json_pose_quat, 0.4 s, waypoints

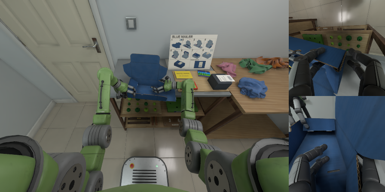R 658 -72 892, 30 89 -34, 95 -29 9, 49, tips 18 -32 146, 18 34 147, -18 32 147, -18 -29 146. L 559 118 895, 19 -38 -90, 9 92 -37, 59, tips 18 37 146, 18 -38 147, -18 -38 146, -18 37 146. Base. Camera 101 1 1462, 62 1 -79, 1 -100 0
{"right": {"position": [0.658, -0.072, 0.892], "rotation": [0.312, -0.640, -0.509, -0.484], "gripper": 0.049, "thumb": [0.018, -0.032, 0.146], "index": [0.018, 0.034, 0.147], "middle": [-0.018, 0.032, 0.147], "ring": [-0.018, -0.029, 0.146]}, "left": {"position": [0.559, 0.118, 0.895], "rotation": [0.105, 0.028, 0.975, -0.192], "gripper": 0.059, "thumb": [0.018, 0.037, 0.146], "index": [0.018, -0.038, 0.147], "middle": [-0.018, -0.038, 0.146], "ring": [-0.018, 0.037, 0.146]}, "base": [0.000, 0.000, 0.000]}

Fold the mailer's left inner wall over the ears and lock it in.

{"right": {"position": [0.656, -0.071, 0.869], "rotation": [0.302, -0.642, -0.517, -0.479], "gripper": 0.034, "thumb": [0.018, -0.031, 0.147], "index": [0.018, 0.027, 0.146], "middle": [-0.018, 0.031, 0.146], "ring": [-0.018, -0.040, 0.150]}, "left": {"position": [0.564, 0.128, 0.889], "rotation": [0.051, 0.048, 0.996, -0.046], "middle": [-0.018, -0.035, 0.146], "ring": [-0.018, 0.038, 0.146]}}
